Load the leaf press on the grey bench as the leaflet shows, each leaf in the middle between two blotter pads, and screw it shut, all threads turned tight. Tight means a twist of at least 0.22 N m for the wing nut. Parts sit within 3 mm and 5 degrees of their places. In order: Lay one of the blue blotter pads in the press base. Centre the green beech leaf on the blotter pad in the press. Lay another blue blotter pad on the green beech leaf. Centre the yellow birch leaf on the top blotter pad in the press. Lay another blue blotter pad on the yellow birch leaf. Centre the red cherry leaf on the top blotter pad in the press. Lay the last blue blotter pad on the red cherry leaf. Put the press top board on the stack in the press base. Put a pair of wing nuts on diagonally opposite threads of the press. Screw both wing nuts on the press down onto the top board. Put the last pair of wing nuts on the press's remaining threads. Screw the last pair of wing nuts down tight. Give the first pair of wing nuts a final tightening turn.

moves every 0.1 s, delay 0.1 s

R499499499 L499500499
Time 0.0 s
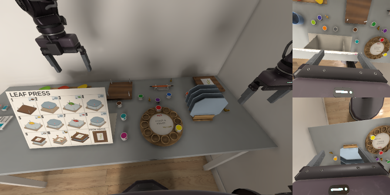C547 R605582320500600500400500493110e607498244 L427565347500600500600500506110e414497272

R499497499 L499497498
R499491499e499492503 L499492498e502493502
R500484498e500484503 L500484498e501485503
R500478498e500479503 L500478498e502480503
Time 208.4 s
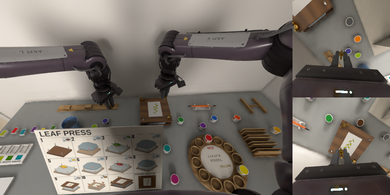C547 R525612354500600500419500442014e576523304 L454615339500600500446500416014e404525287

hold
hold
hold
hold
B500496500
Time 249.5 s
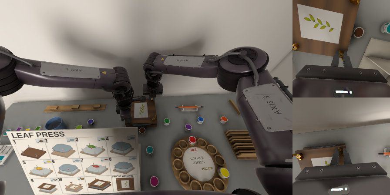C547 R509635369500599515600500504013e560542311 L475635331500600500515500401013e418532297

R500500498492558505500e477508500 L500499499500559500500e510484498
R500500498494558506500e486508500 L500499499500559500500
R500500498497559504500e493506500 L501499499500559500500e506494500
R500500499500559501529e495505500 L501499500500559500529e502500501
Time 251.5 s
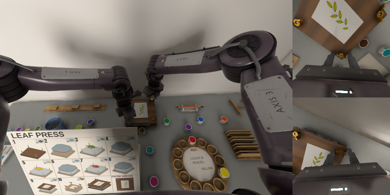C547 R509635369494599509579499561042e557532309 L475635331500600499570500429042e415538297

R499498499496467495500 L499500499500466500500
R500498499499489498500 L499500499500488500467
R502499499500498500472
hold
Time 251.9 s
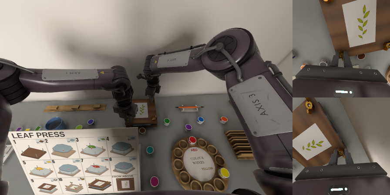C547 R509635369499600500538500592014e548530308 L476635331501600499597499475013e415541298

L501499498500501501500
hold
hold
hold
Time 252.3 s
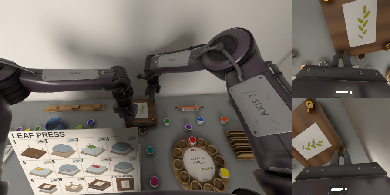C547 R509635369499600500537500593013e548530308 L475635331500600499597500474013e415541298

R501500499503521504500e519515506 L501499498500520500500
R501500499505541507500e539526509 L501499498500540500500e506490500
R502500499506548507500 L501499499500547500500
R502500499506549505500 L501499499500547500500
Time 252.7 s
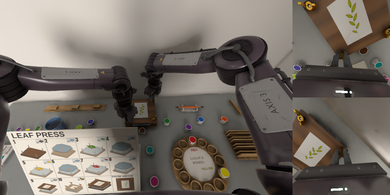C547 R509635369494600506570500572013e556535310 L475635331500600499580500440013e415538297

R501500499504550503500 L501499499500546500500e508489501
R501500499502547501500 L501499499500543500500
R501500499501529500500 L501499499500528500500
hold
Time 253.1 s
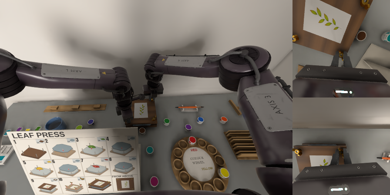C547 R509635369499599514599500510013e562540311 L475636331500600500528500404013e417534297

hold
hold
hold
R501500499499523500500 L501499499500523500500
R501500499496545501500 L501499499500546500500e508488499
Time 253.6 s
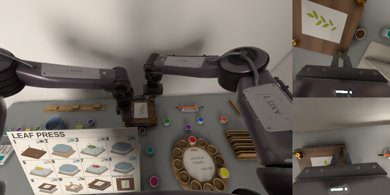C547 R509635369500599514600500503013e561541311 L475636331500600500521500402013e418534297

R501500498493552503500e475515502 L501499499500555500500
R500500498492549504500e476507500 L501499499500552500500
R500500498495531503500 L501499499500533500500
R500500499498512501500 L501499499500513500500
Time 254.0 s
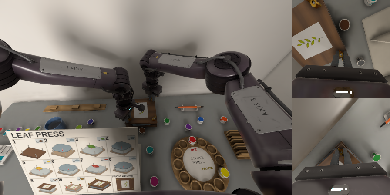C547 R509634369503600504578500438013e554544312 L475635331499600500450499413013e421527297

hold
hold
hold
R500500499498518502500e492502500 L502499498500519499500
R500500499498535503500 L502499498500536499500
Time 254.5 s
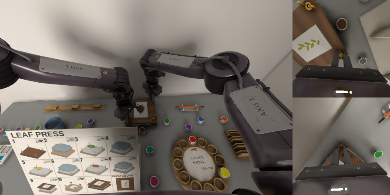C547 R509634369503600503575500434013e553544312 L475635331499600500446499416013e421527297

R500500499499542502500e494504500 L502499498500542499500e503498501
R500500499499540502500 L502499498500540499500
R500499499500526501500 L502499498500527499500
R499499499500511501500
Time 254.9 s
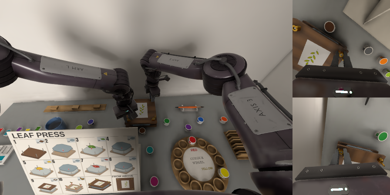C547 R509635369501600500537500407013e552546312 L475636331499600500414500449013e422525296

hold
hold
hold
R499499500500498501500 L503499498500498500500
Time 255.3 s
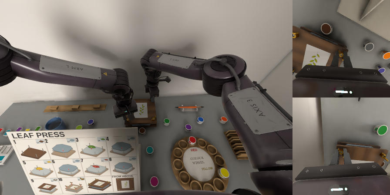C547 R509635369501600500523499403013e553546312 L475636331500600500408500462013e422525296

R499499500500495501529 L503499498500494500529
R500499499500496501500 L503499498500494500500
R500499499500498501500
L501499499
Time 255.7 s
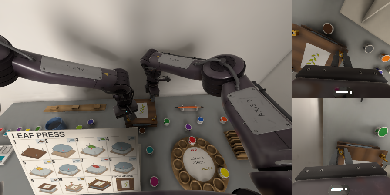C547 R509635369501600499528499404026e552546312 L475636331499600500410499456013e423525296

hold
hold
hold
hold
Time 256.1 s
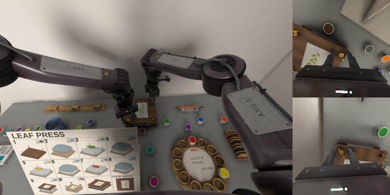C547 R509635369500600499528499404042e552546312 L475636331499600500410500456042e422525296

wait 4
L499500499
hold
hold
L500499499
hold
hold
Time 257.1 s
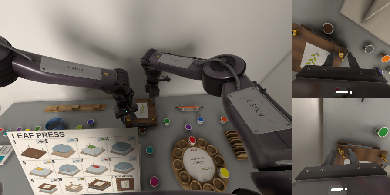C547 R509635369500600499528499404042e552546312 L475636331499600500410499456042e422526296

R500495498
R500489497e498492499
R501484493e502484498
R502482488e507484498 L500498499
R502484477500498500500e516482497 L500493499
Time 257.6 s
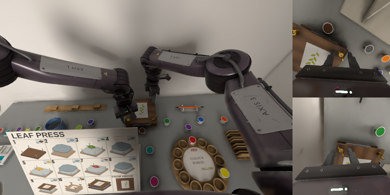C547 R509631368500600500528500404042e554541311 L475636331499600500410499456042e422525296

R502488466500496500500e524481495 L500488501
R504492455500493500500e530485494 L500482509
R504496449500489500500 L500479521500499500500
R503500448500486500500 L498483538501496500500
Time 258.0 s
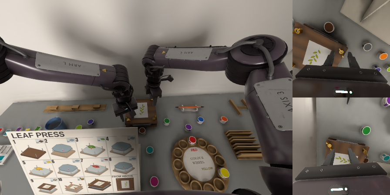C547 R510626355500600500534500406042e565533309 L475631333499600500410500456042e422523295

R503502454499485500500 L497490551502492501500
R502503466499488500500 L496496556503489502500
R501503477499493500500 L496500554504487503500e531522514
R500502488500497500500 L497502540503489502500e526523512
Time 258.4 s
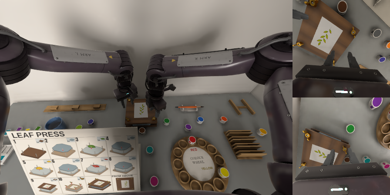C547 R511626337500600500551500414042e575532307 L474626350499600502415500448042e430525299

R500500495 L498503524502493501500
L498501511
hold
L500499498501500500500
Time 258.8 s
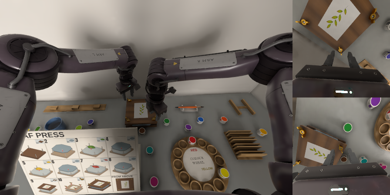C547 R511627332500600500554500416042e576532306 L472627366496600504423499437042e438532301

L500500498
hold
hold
hold
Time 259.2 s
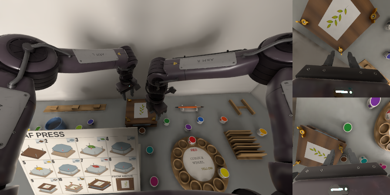C547 R511627333500600500554500416042e576532307 L472627366496600505423500437042e438531302

hold
hold
R499499499
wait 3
R499505499500501500500 L499504499500496500500
R499511500500503500500 L498510499499493499500
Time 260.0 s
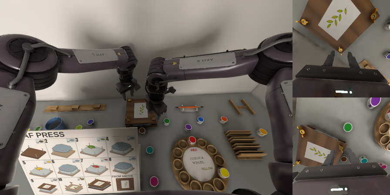C547 R511627333500600500554500416042e576532307 L472627366495600505423500437042e438531302

R499516500500503500500 L498515499499493499500
R499516500500502500500 L498516499499495499500
R499513499 L499513498
R500508499 L500508498
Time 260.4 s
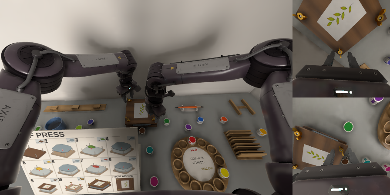C547 R511633333500600500551500414042e574535308 L472633366496600503429500430042e438536303

L500503498
R500500499
R500499499500500500460 L499499498500499500460
R500499499500500500460 L499499498500499500460
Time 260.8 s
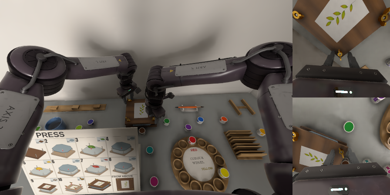C547 R511636333500600500551500414042e574537308 L472635366496600503429500429042e438538303

R499499499500500500460 L500499499500500500460
L500499499
hold
R500500499500500500468 L500499498500500500469
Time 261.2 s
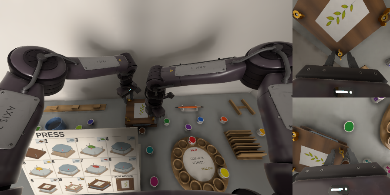C547 R510636333500600500551500414040e574537308 L472635366496600503430500429038e439538303

hold
hold
hold
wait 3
R500499499500521500500e499503501 L499500498504522502500e494500499
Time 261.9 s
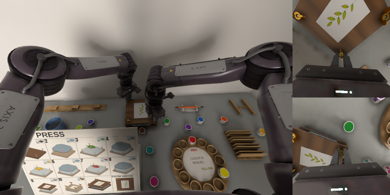C547 R511636333500600500551499414013e574537309 L472635367496600503429500429013e438538303

R500499499500541500500 L500499498507544504500
R500499499500547500500e501508501 L499500498507551503500e482496497
R500499499500544500500e496501501 L499499498505549502500
R500499499500528499500 L499499498502532501500
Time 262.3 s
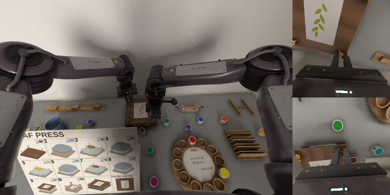C547 R510635333500600499497499400013e575539308 L472635367498599514402501481013e433535302

hold
R500499499500502500500
hold
hold
R500499498500519500500 L498499498500520500500e495507501
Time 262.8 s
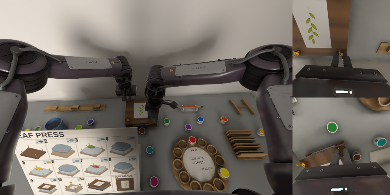C547 R510635333500600499481500402013e574538309 L472635366500599515400500499013e431534301

R500499498500538500500e499501501 L498499498499538501500e492508500
R500499499500545500500e497498500 L498499498496544502500e501507502
R500499499500542500500 L498499498494542503500e511508504
R501499499500527500500 L498499498496527502500
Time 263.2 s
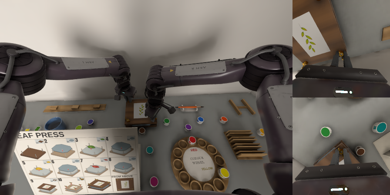C547 R510636333500600499441500420013e574538309 L472635366505599512409500541013e429535301

L498499497498511501500
hold
hold
hold
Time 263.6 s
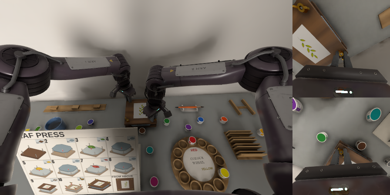C547 R510636333500600499424499435013e575539309 L472635366506599508420500560013e430536301

R502499500500500499500 L498500497500499500500
R502499500500498499529 L498499497500495500529
L498499497500496500500
R501499500500499500500
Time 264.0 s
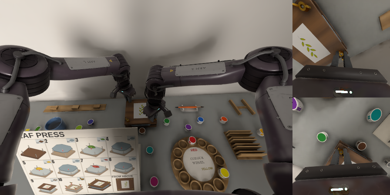C547 R510636333500600499425500434013e575539309 L472635366506599509418500557013e430537302

hold
hold
hold
R500500498
hold
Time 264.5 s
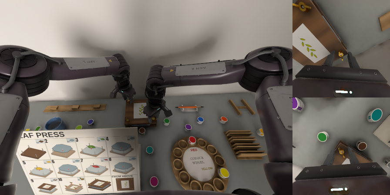C547 R510636333500600499425500433042e575539309 L472635366506599509418500557042e429537302

hold
hold
R500494499e496495500 L500494499
R500488498e497487498 L498487498
R500480493e499482496 L491477495
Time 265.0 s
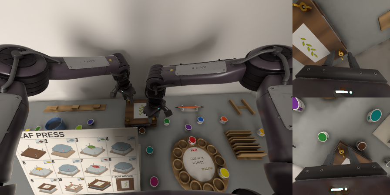C547 R510634333500600499425500433042e575539308 L472634366506599509418500557042e429536301

R501473486e504481494 L482470491
R501466476501499500500e507475490 L468466486
R501464467e508471487 L457467481
R502466462500499500500e509476487 L453468479
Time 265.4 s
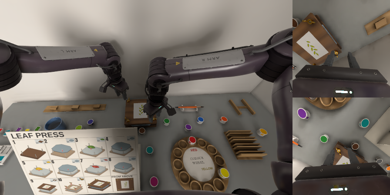C547 R511622325500600500426500433042e577528305 L461621362506599509418499557042e420528296

R502470463499498500500e507474485 L455472480
R503479472e503479488 L466480485
R502487482 L479487491
R501494492 L490494496
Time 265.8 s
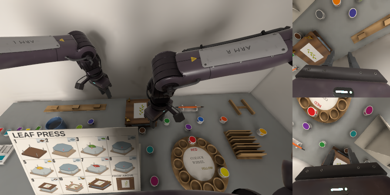C547 R512611312500600500427500431042e581518300 L445610355506599509418500557042e406522287

R501498498
R501499499
hold
hold
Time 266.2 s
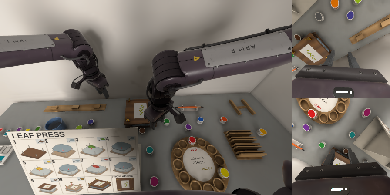C547 R512610311500600499427500431042e582517298 L443610354506599509418500557042e404521284

hold
L501499499
hold
hold
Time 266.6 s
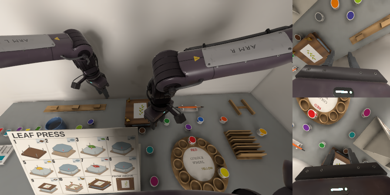C547 R512610311500600500427500431042e582517299 L443610355506599509418500557042e404521285

hold
hold
hold
hold
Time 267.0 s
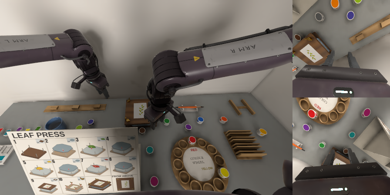C547 R512610311500600500427500431042e582517299 L443610355506599509418500557042e404521284

done
